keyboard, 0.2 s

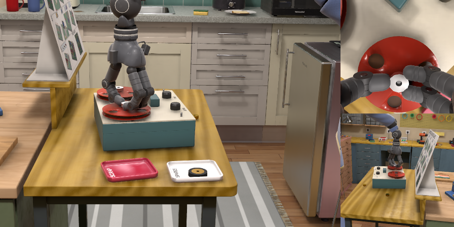R -106 412 1410, 0 100 0, 74 0 -68, 15, tips 0 -20 158, 15 17 160, -15 17 160. Base. Camera 512, 1 29 96, 100 -2 0

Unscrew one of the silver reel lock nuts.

> a1 f1 s2 q22 x15
